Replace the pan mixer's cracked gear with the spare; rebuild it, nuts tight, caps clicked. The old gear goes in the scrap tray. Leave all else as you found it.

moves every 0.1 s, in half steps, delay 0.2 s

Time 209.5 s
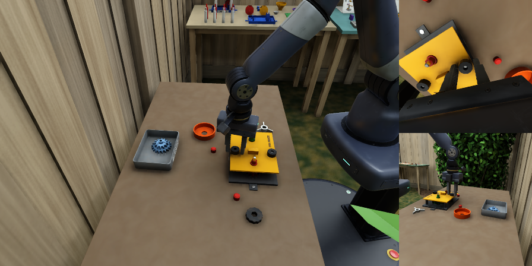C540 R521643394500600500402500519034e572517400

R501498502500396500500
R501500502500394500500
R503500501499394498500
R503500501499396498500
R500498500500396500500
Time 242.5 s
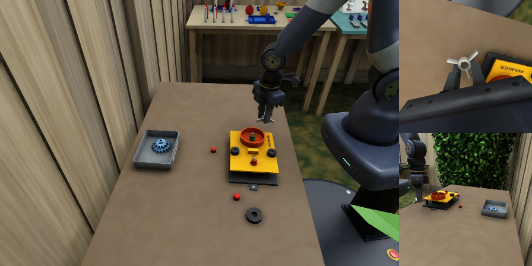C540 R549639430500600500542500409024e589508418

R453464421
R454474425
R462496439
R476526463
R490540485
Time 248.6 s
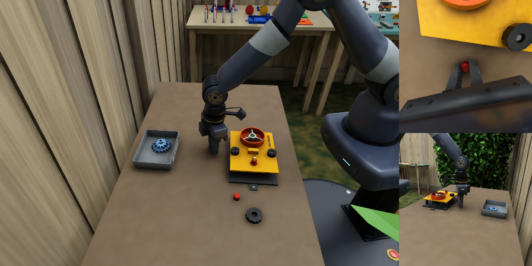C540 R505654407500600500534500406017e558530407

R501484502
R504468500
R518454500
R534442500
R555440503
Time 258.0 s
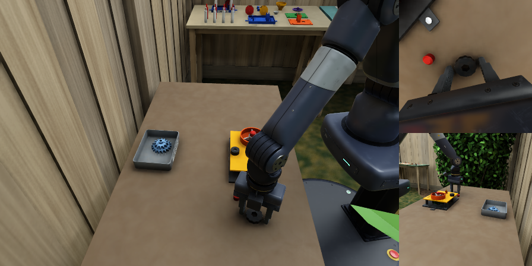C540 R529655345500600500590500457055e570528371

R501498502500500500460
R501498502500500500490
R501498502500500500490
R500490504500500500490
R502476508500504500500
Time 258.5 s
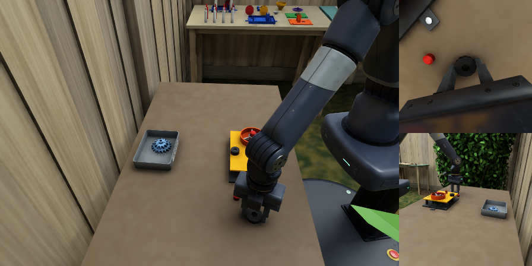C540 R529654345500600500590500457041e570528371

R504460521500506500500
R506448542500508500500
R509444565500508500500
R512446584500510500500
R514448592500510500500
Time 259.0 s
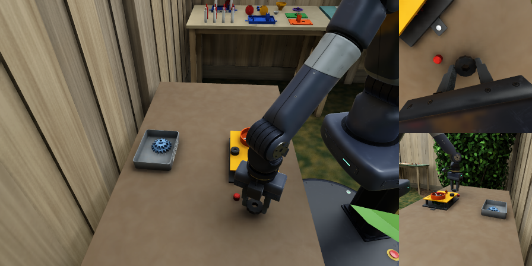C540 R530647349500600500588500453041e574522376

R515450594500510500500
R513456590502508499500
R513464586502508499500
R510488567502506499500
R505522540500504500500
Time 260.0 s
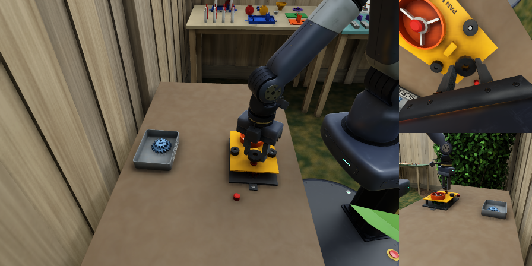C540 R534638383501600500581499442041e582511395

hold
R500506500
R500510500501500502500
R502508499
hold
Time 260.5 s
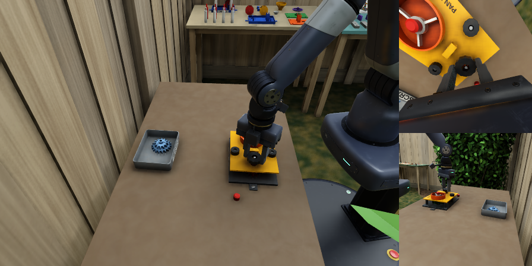C540 R534640383500600500581500442041e580512395

hold
R503500501
R503496501
R501494502
R500496500
R500504500
R500508500
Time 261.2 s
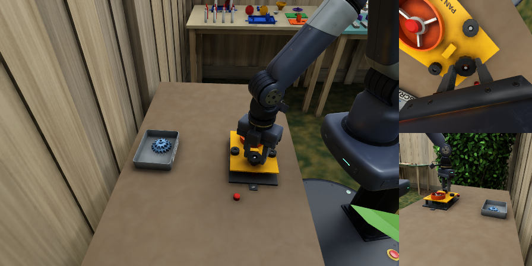C540 R534639383500600500581500442041e581512395

R501506502
hold
hold
hold
R503508501
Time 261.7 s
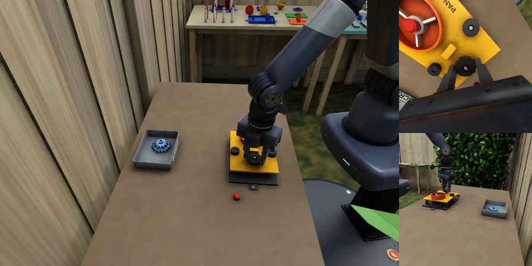C540 R534641383500600500581500442041e580513395

R503516501
R500512500
hold
hold
hold
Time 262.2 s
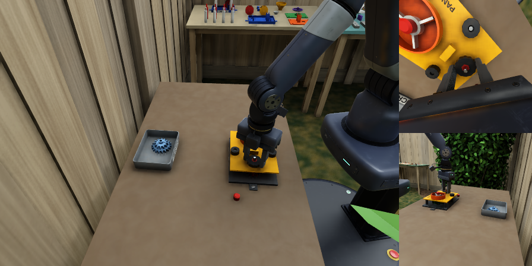C540 R534643383500600500581500442041e578514394

R501500502500500500514
hold
hold
hold
R501490502
R501474502
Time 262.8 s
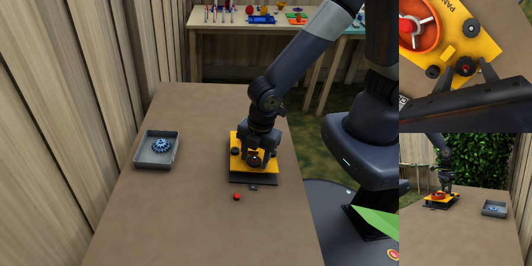C540 R534643383500600500581500442055e578514394

R499456498500500500475
R497442495500502500500
R485456476500506500500
R469492449500512500500
R455524431500516500500
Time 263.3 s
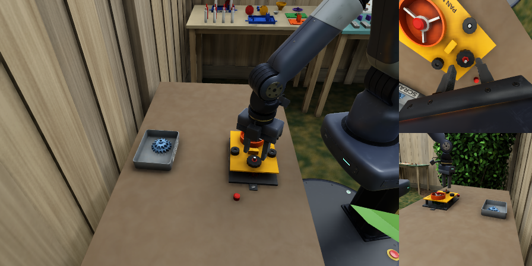C540 R533632381500600500580500440034e585510395

R454538429500518500500
R461540437500518500500
R467538449498518501500
R476534463498518501500
R485530476498514501500
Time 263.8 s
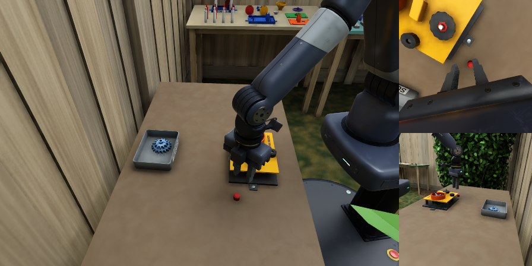C540 R521641363500600501569500428030e573520385

R492522488498510501500
hold
hold
R503498501500500500500
hold
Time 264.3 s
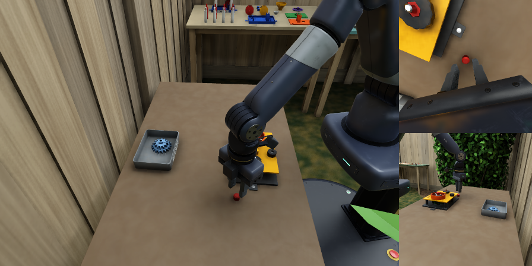C540 R519646360500600500564500423030e569524382

hold
R501510502
R501522502
R501530502
R503530501
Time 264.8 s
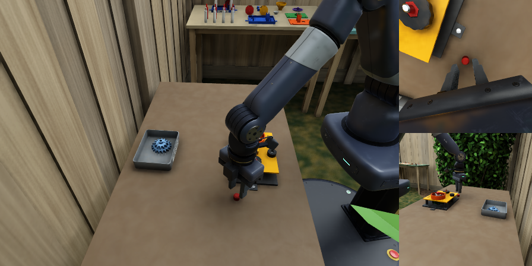C540 R519649359500600500564500423030e568525381

R501522502
R501516502
R501508502
hold
hold
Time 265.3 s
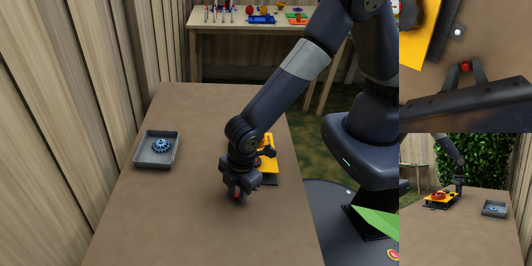C540 R519655360500600500564500423030e565528380

hold
R501498502500500500470
hold
hold
hold
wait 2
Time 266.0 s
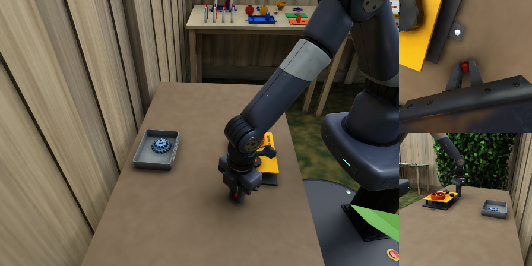C540 R519655360500600500564500423017e565528380

R503490501
R505474504
R510458515
R521446532
R532436549
R538436561
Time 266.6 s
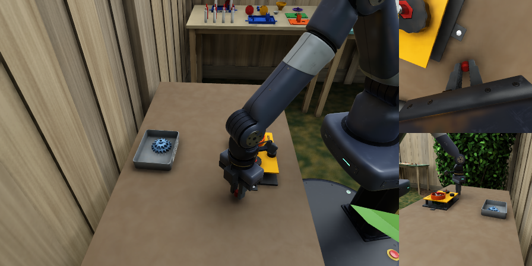C540 R521648362500600500564500423017e570522383

R543440566
R541446562
R536464556
R527492544
R519514528
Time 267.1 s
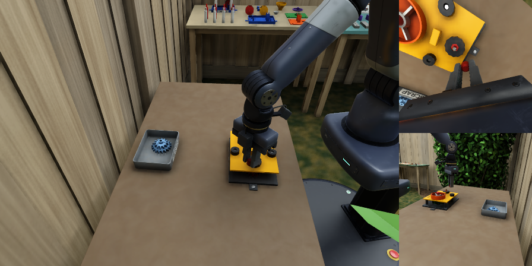C540 R530634376500600500564500423017e582511393

R509524513
R502522504
hold
hold
hold
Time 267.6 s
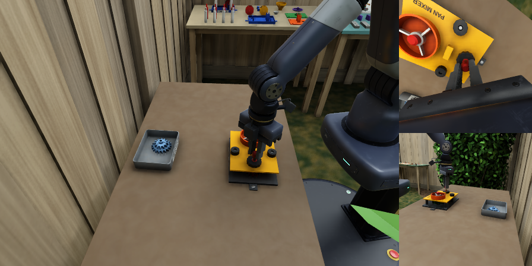C540 R534636383500600500564500423017e583511396

R501504502
R501508502
R503510501
R502510499
R500508500
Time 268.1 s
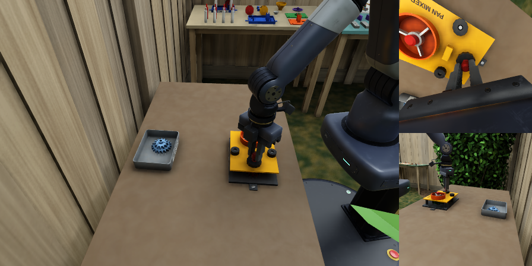C540 R534637383500600500564500423017e582511395

hold
hold
R501502502
R501504502500500500510
R501504502500500500507
hold
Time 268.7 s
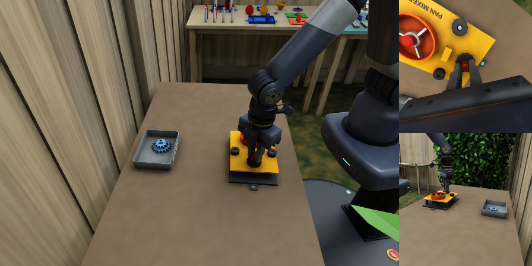C540 R534639383500600500564500423017e581512395

hold
R502496499
R500482500
R501470502
R501478502
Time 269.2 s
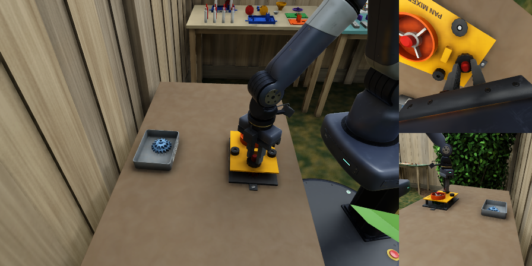C540 R534639382500600500564500423024e581512395

hold
hold
R501498502500500500476
hold
hold
hold
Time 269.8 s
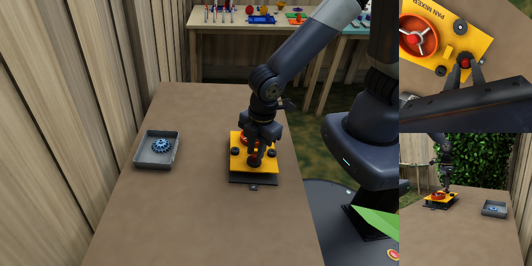C540 R534636383500600500564500423022e583510396

hold
hold
R502500499
R502506499
R501514502
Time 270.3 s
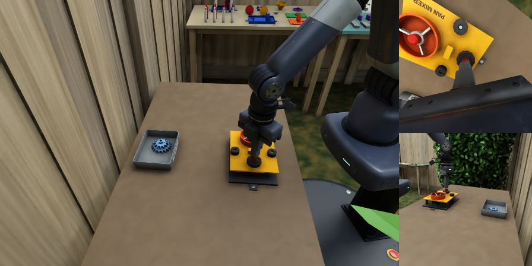C540 R534635383500600500564500423000e583510396

R501522502
R501530502
R501532502
R501532502500500500500
hold
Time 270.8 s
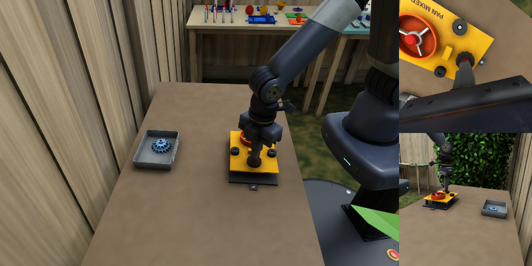C540 R534637382500600500564500423000e582511395

hold
R501502502501500497540
R501476502499502498540
R501460502500506500540
R505456502500510500540
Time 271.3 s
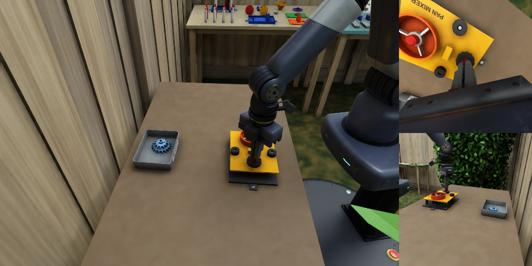C540 R534636382500600500563500423006e583511395

R510460502500514500540
R513460503500516500540
R515456503500518500540
R515456503500518500540
R515460503500520500540
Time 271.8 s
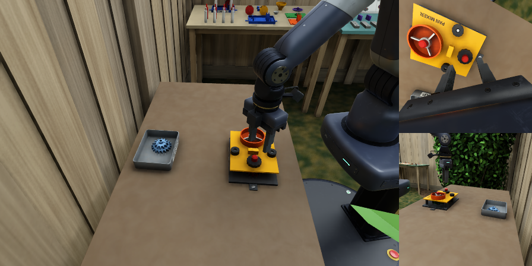C540 R536623383500600500552500415056e594505398

R514462502500520500540
R514464502500520500536
R513468503500522500500
R510472502500520500500
R510474502500520500500
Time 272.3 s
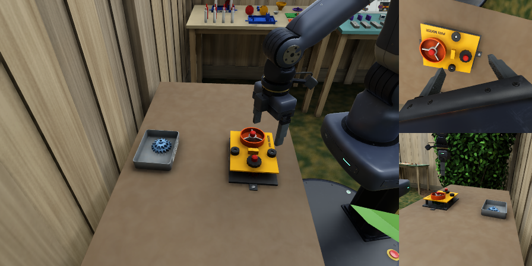C540 R540614383500600500537500407096e602502400

R510478502500518500500
R510482502500516500500
R507492501500514500500
R505500502500512500500
hold
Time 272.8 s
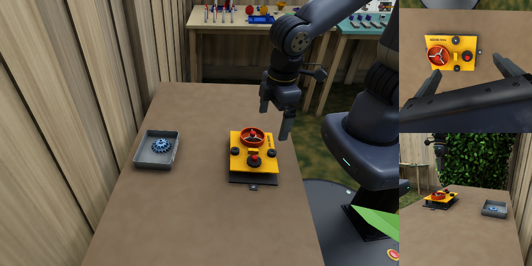C540 R542608384499600500520500402110e608501402

hold
R501500502
hold
hold
hold
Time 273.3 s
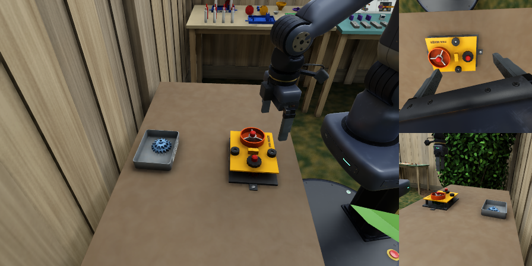C540 R543609384500600500517500401110e608501402

hold
hold
hold
hold
hold
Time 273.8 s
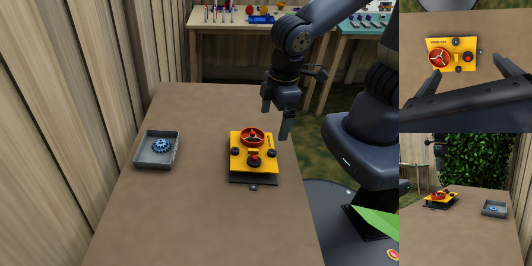C540 R543609384500600500517500401110e608501402

done
